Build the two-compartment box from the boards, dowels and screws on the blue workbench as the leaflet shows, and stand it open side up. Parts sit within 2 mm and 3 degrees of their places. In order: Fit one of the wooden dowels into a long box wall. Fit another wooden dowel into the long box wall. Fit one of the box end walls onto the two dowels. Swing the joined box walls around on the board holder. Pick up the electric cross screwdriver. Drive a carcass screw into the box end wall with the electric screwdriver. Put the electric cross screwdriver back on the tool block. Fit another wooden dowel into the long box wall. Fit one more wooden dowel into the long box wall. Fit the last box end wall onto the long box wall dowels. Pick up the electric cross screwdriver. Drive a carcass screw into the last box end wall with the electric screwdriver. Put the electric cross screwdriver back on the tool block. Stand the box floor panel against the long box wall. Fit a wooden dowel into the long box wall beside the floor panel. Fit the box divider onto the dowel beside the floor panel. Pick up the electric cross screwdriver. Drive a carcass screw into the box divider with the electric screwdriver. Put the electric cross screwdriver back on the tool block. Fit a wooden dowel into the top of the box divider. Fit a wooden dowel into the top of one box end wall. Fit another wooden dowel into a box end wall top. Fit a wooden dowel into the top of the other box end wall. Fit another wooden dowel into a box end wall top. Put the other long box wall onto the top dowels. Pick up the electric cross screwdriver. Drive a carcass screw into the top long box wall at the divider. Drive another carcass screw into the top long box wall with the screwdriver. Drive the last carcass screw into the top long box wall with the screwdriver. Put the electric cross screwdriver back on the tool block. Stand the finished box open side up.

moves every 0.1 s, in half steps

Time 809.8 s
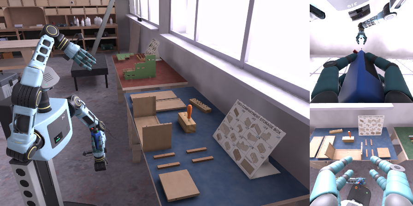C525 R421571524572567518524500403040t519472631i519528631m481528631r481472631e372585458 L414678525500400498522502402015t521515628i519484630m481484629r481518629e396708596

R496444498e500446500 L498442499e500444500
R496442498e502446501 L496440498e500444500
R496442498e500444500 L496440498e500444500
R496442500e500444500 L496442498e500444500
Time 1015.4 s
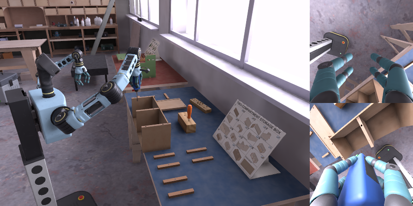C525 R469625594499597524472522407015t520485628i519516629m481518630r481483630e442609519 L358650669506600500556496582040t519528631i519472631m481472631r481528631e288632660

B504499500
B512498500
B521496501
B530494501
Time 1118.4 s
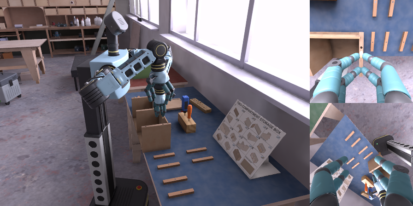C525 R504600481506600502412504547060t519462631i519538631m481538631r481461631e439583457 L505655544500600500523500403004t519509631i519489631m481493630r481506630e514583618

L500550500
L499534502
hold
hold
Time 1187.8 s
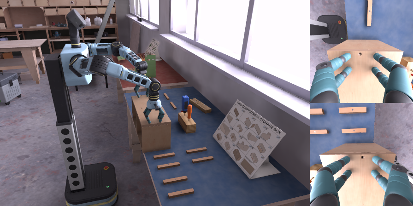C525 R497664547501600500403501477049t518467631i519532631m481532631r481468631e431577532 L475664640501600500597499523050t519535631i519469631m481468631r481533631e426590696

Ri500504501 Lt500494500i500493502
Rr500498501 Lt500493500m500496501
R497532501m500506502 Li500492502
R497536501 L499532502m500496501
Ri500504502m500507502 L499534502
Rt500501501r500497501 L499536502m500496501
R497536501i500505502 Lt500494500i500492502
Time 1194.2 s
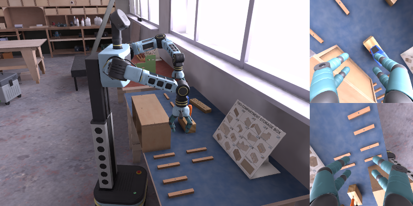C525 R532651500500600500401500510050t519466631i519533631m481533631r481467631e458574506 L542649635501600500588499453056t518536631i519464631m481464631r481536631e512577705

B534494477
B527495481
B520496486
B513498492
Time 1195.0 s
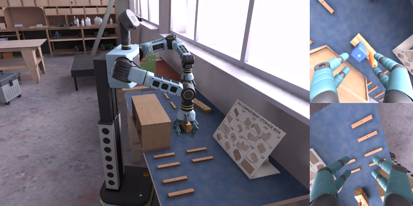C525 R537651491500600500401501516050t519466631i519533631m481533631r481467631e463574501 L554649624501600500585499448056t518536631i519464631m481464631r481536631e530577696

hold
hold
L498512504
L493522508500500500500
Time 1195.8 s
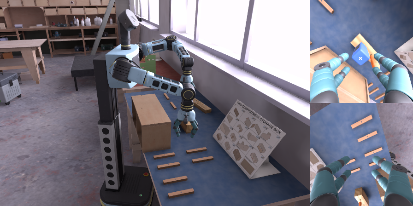C525 R537651491500600500401500516050t519466631i519533631m481533631r481467631e463574501 L554653625501600500585499448056t518536631i519464631m481464631r481536631e530579696

hold
L498500504
hold
hold
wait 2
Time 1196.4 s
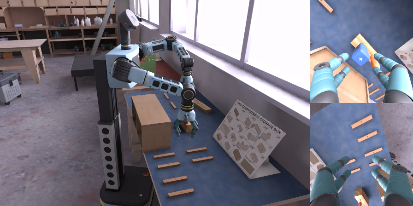C525 R537651491500600500401500516050t519466631i519533631m481533631r481467631e463574501 L554654625500600500585500448056t518536631i519464631m481464631r481536631e530579696

L496522503501500503500
L496544503
L496562503
L498566504
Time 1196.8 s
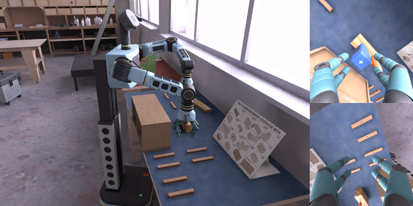C525 R537651491500600500401500516050t519466631i519533631m481533631r481467631e463574501 L553658625499600500586501448056t518536631i519464631m481464631r481536631e531582695

L498568504
L497568505
L496568503
L496566503
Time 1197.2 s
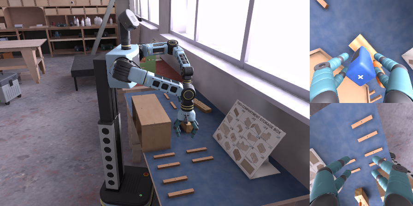C525 R537651491500600500401500516050t519466631i519533631m481533631r481467631e463574501 L554670625499600500585501448056t518536631i519464631m481464631r481536631e532588694

L496558503
L498546504
L498528504
hold
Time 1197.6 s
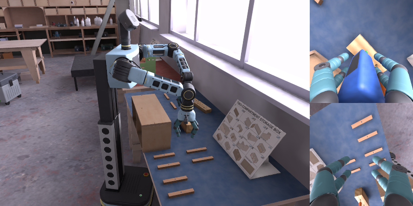C525 R537651491500600500401500516050t519466631i519533631m481533631r481467631e463574501 L553679625499600500585501448056t518536631i519464631m481464631r481536631e532592692

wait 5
L499498502
hold
hold
Lt500495500i500505500m500505500r500495500
hold
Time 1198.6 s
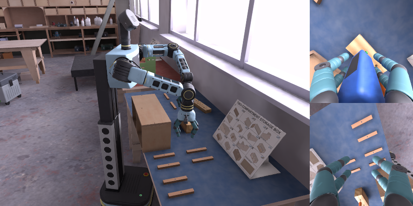C525 R537651491500600500401500516050t519466631i519533631m481533631r481467631e463574501 L553679625499600500585501448054t518535631i519464631m481465631r481535631e532592692

Lt500495500i500505500m500505500r500495500
Lt500495500i500505500m500505500r500495500
Lt500495500i500505500m500505500r500495500
Lt500495500i500505500m500505500r500495500
Lt500495500i500505500m500505500r500495500
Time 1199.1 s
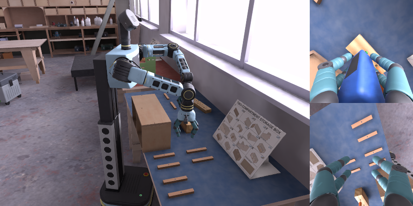C525 R537651491500600500401500516050t519466631i519533631m481533631r481467631e463574501 L553679625499600500585501448039t518527631i519472631m481472631r481528631e532592692

Lt500495500i500505500m500505500r500495500
Lt500495500i500505500m500505500r500495500
Lt500495500i500505500m500505500r500495500
Lt500495500i500505500m500505500r500495500
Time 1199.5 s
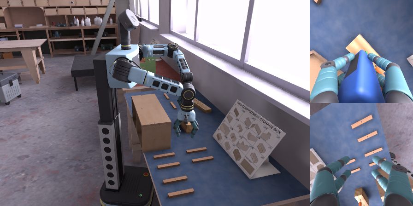C525 R537651491500600500401500516050t519466631i519533631m481533631r481467631e463574501 L553679625499600500585501448027t519521631i519478631m481478631r481522631e532592692

Lt500500499i500505500m500505500r500495500
Lt500498499i500502499m500502499r500498499
Lt500480491i500528487m500528487r500472487
Lt500465480i500547466m500547466r500453466
Lm500546466
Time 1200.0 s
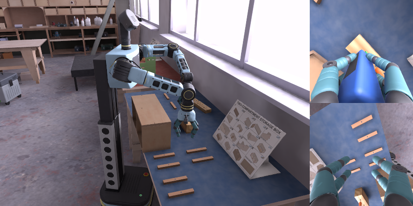C525 R537651491500600500401500516050t519466631i519533631m481533631r481467631e463574501 L553680625499600500585501448019t519517630i519482630m481482630r481518630e532592692

hold
hold
Lt499470483
hold
L496494503
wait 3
L496468503
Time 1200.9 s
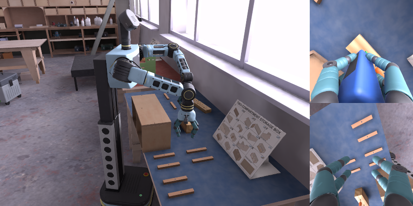C525 R537651491500600500401500516050t519466631i519533631m481533631r481467631e463574501 L553679625499600500585501448018t520516629i519482630m481482630r481517630e532592692

L497440501
L499416502
L498406504t498466479i500548460m500548460r500453461e494452511
L499398502t498463475i500551452m500550452r500450453e493448510
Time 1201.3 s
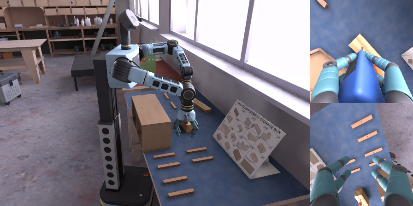C525 R537651491500600500401500516050t519466631i519533631m481533631r481467631e463574501 L553669625499600500585501448018t520516629i519482630m481482630r481517630e532587694

L503394504500498500500t498461471i500552445m500552445r500449446
L520408513498484499500
L543432526497468501500
L567464544496448500500t499461471
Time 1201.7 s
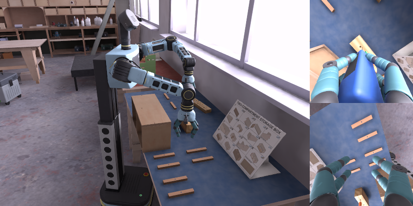C525 R537651490500600500401500516050t519466631i519533631m481533631r481467631e463574501 L558653627500600499590500457017t519516629i519483630m481483630r481517630e530580697

L583486557495438502500
L590502569495430502500
L589506578495428502500
L584508584497428501500
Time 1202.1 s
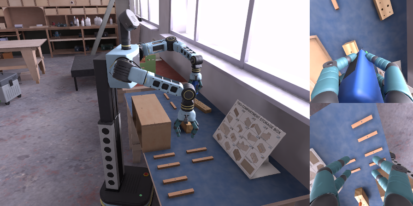C525 R537651491500600500401500516050t519466631i519533631m481533631r481467631e463574501 L573653638499600496600501495017t519516629i519483630m481483630r481517630e529581701

L580510591497428501500
L574512597497428501500
L569514604499428502500
L562516611499428502500
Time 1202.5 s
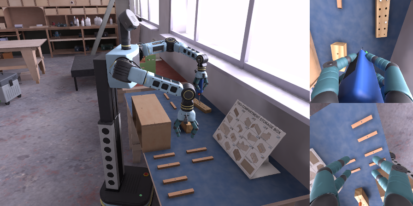C525 R537651491500600500401500516050t519466631i519533631m481533631r481467631e463574501 L584655651500600494595502530017t519516629i519483630m481483630r481517630e528584705

L557516617499428502500
L552516622500428500500
L543518626502428501500e494512519
L536518631501428503500e494514519
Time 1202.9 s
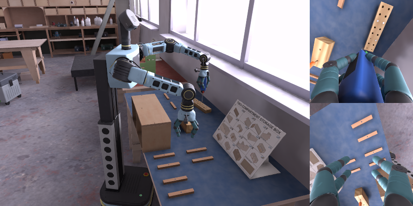C525 R537651491500600500401500516050t519466631i519533631m481533631r481467631e463574501 L594659672501600494572504570017t519516629i519483630m481483630r481517630e527587710

L528518633501428503500e494512519
L521518637501428503500
L514520637504430502500t498461472i501552444m501552444
L506518631504434502500
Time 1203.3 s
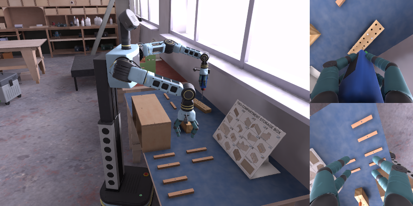C525 R537651491500600500401500516050t519466631i519533631m481533631r481467631e463574501 L598662692501600495543504590017t519516629i519483630m481483630r481517630e525589714

L500516616504442502500
L495510593504452502500
L492508569504466502500
L494502540502480501500
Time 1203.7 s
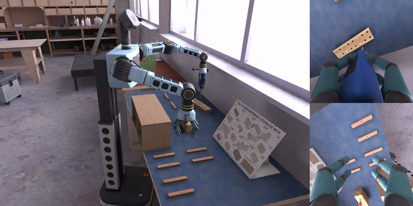C525 R537651491500600500401500516050t519466631i519533631m481533631r481467631e463574501 L598665710501600497513503599017t519516629i519483630m481483630r481517630e523591717

hold
L495496504
hold
hold
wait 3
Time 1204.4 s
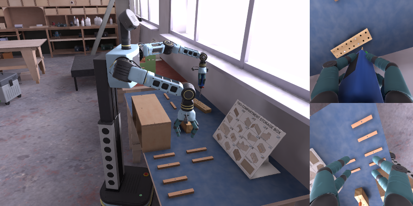C525 R537651491500600500401500516050t519466631i519533631m481533631r481467631e463574501 L598665711501600497511503599017t519516629i519483630m481483630r481517630e523592718

L496498498t499462473i501552444m501552444r501449446
L495498497
hold
hold
hold
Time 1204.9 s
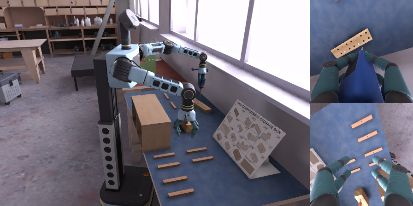C525 R537651491500600500401500516050t519466631i519533631m481533631r481467631e463574501 L598665711501600497511503599017t520516629i519483630m481483630r481517630e523592718

B500499500
B503492501
B509478501
B515464502
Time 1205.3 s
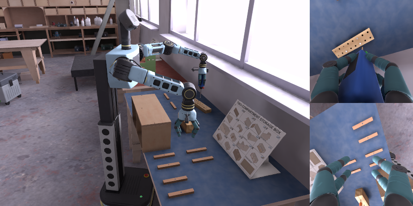C525 R538650487501600499401501516050t519466631i519533631m481533631r481467631e464574497 L599666707501600496510504599017t520516629i519483630m481483630r481517630e523592714

B518455503
B519454503
B517459502
B512472501
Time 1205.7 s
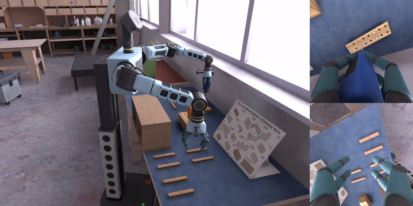C525 R545652465500600500401500515050t519466631i519533631m481533631r481467631e470574478 L604665685500600498510502599017t520516629i519483630m481483630r481517630e528592695

B505487501
hold
hold
hold
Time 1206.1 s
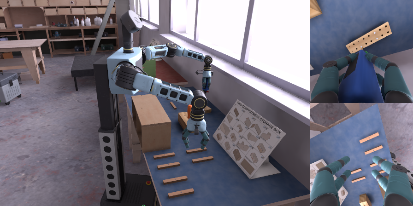C525 R545650467501600499401501515050t519466631i519533631m481533631r481467631e471574474 L603665687501600496510504599017t520516629i519483630m481483630r481517630e528592693

hold
hold
Lt498462474i501551443m501551443r501449445
hold
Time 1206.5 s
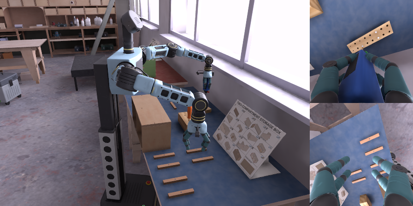C525 R545651465500600500401500515050t519466631i519533631m481533631r481467631e471574475 L604665685501600497510503599017t520516629i519483630m481483630r481517630e528592692

Li501551443m501551443r501449445
Li501551444m501551444r501449445
hold
hold
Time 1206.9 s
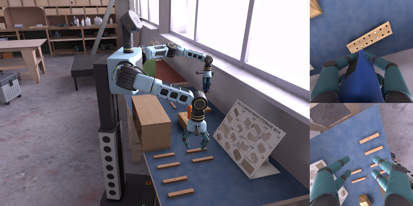C525 R545651466500600500401500515050t519466631i519533631m481533631r481467631e471574475 L604665686501600497510503599017t519516629i519483630m481483630r481517630e528592692

hold
hold
hold
hold
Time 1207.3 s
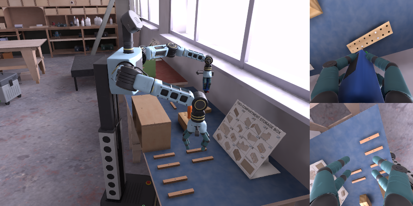C525 R545651465500600500401500515050t519466631i519533631m481533631r481467631e471574475 L604665686501600497510503599017t519516629i519483630m481483630r481517630e528592692

hold
L497510501i501551444m501551444r501449446
L498522499498500499500t498462475i501551444m501551444r501449446
L498528499i501551444m501551444r501449445
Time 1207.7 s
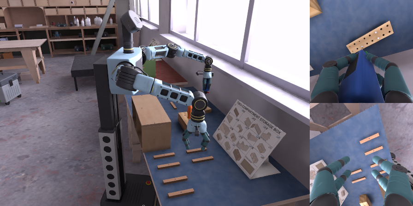C525 R545651466500600500401500515050t519466631i519533631m481533631r481467631e471574475 L604668686501600496510504599017t519516629i519483630m481483630r481517630e529592692

L498524499499500497500i501551444m501551444r501449445
L497516501i501551444m501551443r501449445
L496510500i501551444m501551443r501449445
L497508501i501551444m501551443r501449445
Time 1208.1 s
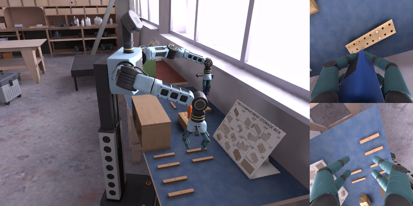C525 R545651466500600500401500515050t519466631i519533631m481533631r481467631e471574475 L604671686502600496510504599017t519516629i519483630m481483630r481517630e529594692

L497506501i501551444m501551444r501449445
L497504501i501551444m501551444r501449445
Li501551444m501551444r501449445
L496506503i501551444m501551444r501449445
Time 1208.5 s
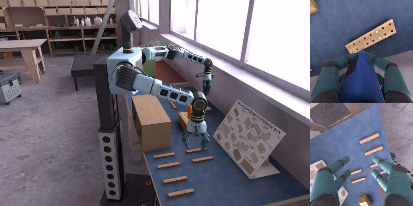C525 R545651465500600500401500515050t519466631i519533631m481533631r481467631e471574475 L604672686502600496510504599017t519516629i519483630m481483630r481517630e529595691

L495504502i501551444m501551444r501449445
L496502500i501551444m501551444r501449445
Li501551444m501551444r501449445
L497500501i501551444m501551444r501449445
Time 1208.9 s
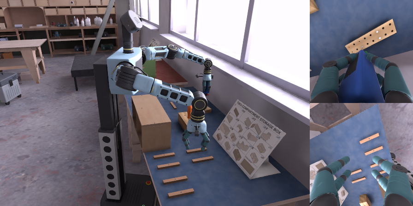C525 R545651465500600500401500515050t519466631i519533631m481533631r481467631e471574475 L604672686502600496510504599017t519516629i519483630m481483630r481517630e529595691

Li501551444m501551444r501449445
Li501551444m501551444r501449445
L497498501i501551444m501551443r501449445
L496488503i501551444m501551443r501449445
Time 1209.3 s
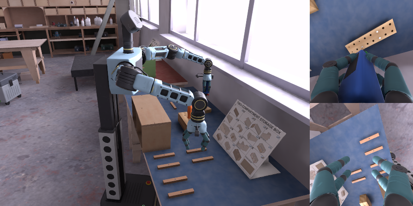C525 R545651465500600500401500515050t519466631i519533631m481533631r481467631e471574475 L604672686502600496510504599017t519516629i519483630m481483630r481517630e529595691

L495476502i501551444m501551443r501449445
L497464501i501551444m501551443r501449445
L496458500i501551444m501551443r501449445
L496458500i501551444m501551443r501449445
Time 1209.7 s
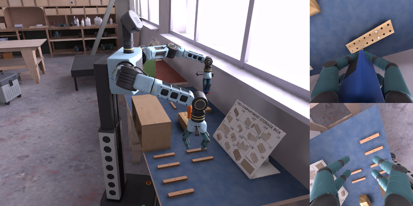C525 R545651466500600500401500515050t519466631i519533631m481533631r481467631e471574475 L604668686502600496510504599017t519516629i519483630m481483630r481517630e528593692

L496458500i501551444m501551443r501449445
L496452500i501551443m501551443r501449444
L496446498i501551443m501551443r501449444
L496446498i501551443m501551443r502449444
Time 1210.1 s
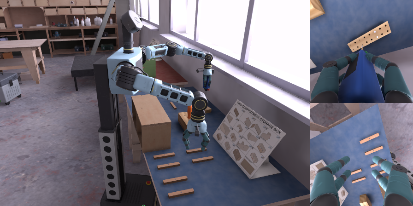C525 R545651466500600500401500515050t519466631i519533631m481533631r481467631e471574475 L604660686502600496510504599017t519516629i519483630m481483630r481517630e527590694

L496452498t498462475i501551443m501551443r502449444
L496466500i501551443m501551443r502449444
Li501551443m501551443r502449444
Li501551443m501551443r502449444
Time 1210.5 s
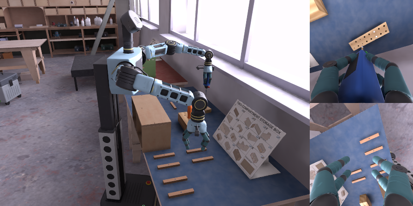C525 R545651466500600500401500515050t519466631i519533631m481533631r481467631e471574475 L604655686502600496510504599017t519516629i519483630m481483630r481517630e527587694

Li502551443m501551443r502449444
Li502551443m501551443r502449444
Li502551443m502551443r502449444
Li502551443m502551443r502449444
Li502551443m502551443r502449444
Li502551443m502551443r502449444
Li502551443m502551443r502449444
Li502551443m502551443r502449444
Li502551443m502551443r502449444
L489488487499508502500i502551443m502551443r502449444
L477472463500524504500i502551443m502551443r502449444
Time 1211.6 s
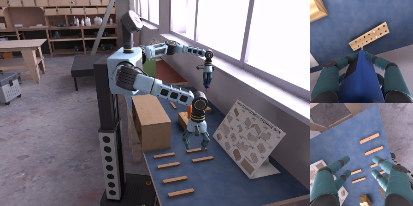C525 R545651466500600500401500515050t519466631i519533631m481533631r481467631e471574475 L604655686501600496510504599017t519516629i519483630m481483630r481517630e527587694

L462456436502542508500i502551443m502551443r502449444
L448442415506558510500i502551443m502551443r502449444
L436436404507566513500i502551443m502551443r502449444
L427432399508568514500i502551443m502551443r502449444
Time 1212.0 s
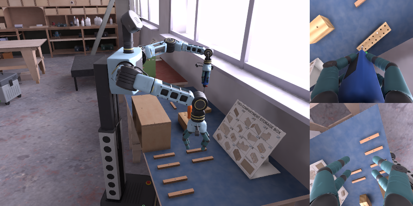C525 R545651466500600500401500515050t519466631i519533631m481533631r481467631e471574475 L597647674496600499537502593017t519516629i519483630m481483630r481517630e525583696

L420432392510568515500i502551443m502551443r502449444e500458487
L415432388511568513500i502551443m502551443r502449444e501456482
L412434381512568511500i502551443m502551443r502449444e505456473
L409438378511564508500i502551443m502551443r502449444e508458468
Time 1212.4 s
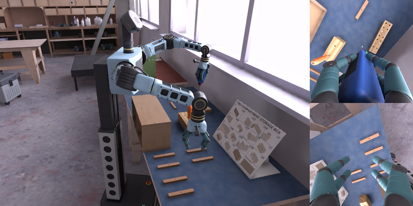C525 R545651466500600500401500515050t519466631i519533631m481533631r481467631e471574475 L584637656491599508569500573017t519516629i519483630m481483630r481517630e525576694

L408442377511558506500i502551443m502551443r502449444
L406448376508552502500i502551443m502551443r502449444
L404456375504548500500i502551443m502551443r502449444
L399462377501546498500i502551443m502551443r502449444
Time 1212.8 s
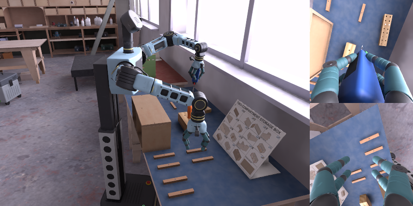C525 R545651465500600500401500515050t519466631i519533631m481533631r481467631e471574475 L571629639493598516586498551017t519516629i519483630m481483630r481517630e526569688

L395466379497544501500t498462476i502551443m502551443r502449444
L389470382494542503500i502551443m502551443r502449444e512472449
L385470389488544505500t498462475i502551443m502551443r502449444e509474450
L379470396485544508500i502551443m502551443r502449444e507476454
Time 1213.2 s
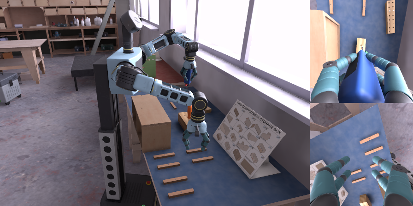C525 R545651465500600500401500515050t519466631i519533631m481533631r481467631e471574475 L555624619497599516596498528017t519516629i519483630m481483630r481517630e528565681

L375468403483548511500i502551443m502551443r502449444
L373464408480552516500i502551443m502551443r502449444
L376460405480558516500i502551443m502551443r502449444
L384458400479562514500i502551443m502551443r502449444
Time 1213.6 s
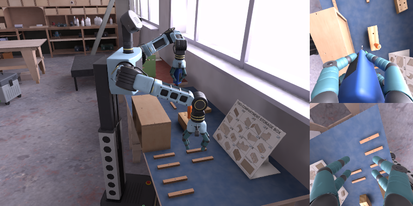C525 R545651465500600500401500515050t519466631i519533631m481533631r481467631e471574475 L533618600494600507600506496017t519516629i519483630m481483630r481517630e529562673

L391462391482562508500i502551443m502551443r502449444
L399472384486558504500i502551443m502551443r502449444
L407482383491552500500i502551443m502551443r502449444
L417492393493544496500i502551443m502551443r502449444
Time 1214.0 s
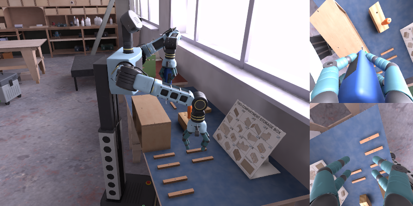C525 R545651465500600500401500515050t519466631i519533631m481533631r481467631e471574475 L517613582493600502593507464017t519516629i519483630m481483630r481517630e530559657

L431498414494534494500i502551443m502551443r502449443
L447502439496524495500i502551443m502551443r502449443
L462502461i502551443m502551443r502449443
L478500481496508498500i502551443m502551443r502449443
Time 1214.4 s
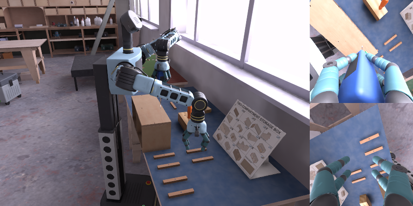C525 R545651465500600500401500515050t519466631i519533631m481533631r481467631e471574475 L508614570496600502586504450017t519516629i519483630m481483630r481517630e528558643

Li502551443m502551443r502449443
Li502551443m502551443r502449443
Li502551443m502551443r502449443
Li502551443m502551443r502449443
Li502551443m502551443r502449443
